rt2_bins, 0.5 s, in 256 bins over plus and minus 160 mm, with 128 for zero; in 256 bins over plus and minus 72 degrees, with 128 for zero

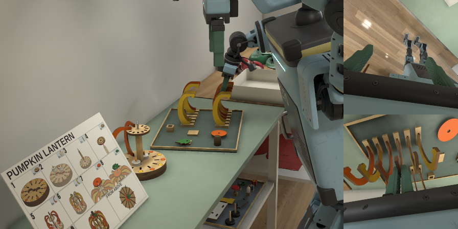R 229 -605 141, 29 -5 -96, 18 98 0, 5. L 323 288 531, 0 0 -100, 0 -100 0, 110. Base. Camera 407 1362 812, 1 -93 -36, -100 0 -5

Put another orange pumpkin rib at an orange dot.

0 128 128 187 127 128 132 254 128 128 128 128 128 128 0 128 128 128
